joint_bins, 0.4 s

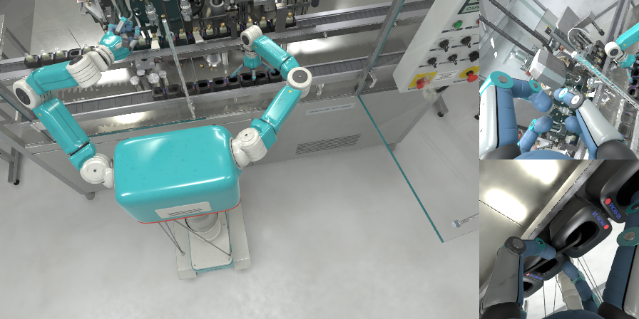R joints 74 66 -64 85 -81 101 38, 480 -358 983, -20 1 -98, -98 5 20, 17, tips 0 -15 112, 96 0 109, 0 15 111, -96 0 109. L joints 125 53 -36 109 -102 81 -36, 323 23 1511, 75 -63 -17, -65 -75 -11, 6, tips 0 0 123, 19 0 91, 0 -20 91, -19 0 91. Torso joints 440. Camera -507 -191 2317, 40 -3 -92, -16 -99 -4

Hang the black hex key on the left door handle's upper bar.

126 133 129 137 130 127 132 34 128 128 128 128 128 128 128 128 128 128 128 128 128 128 128 128 128 128 128 13 128 128 128 128 128 128 128 128 128 128 128 128 128
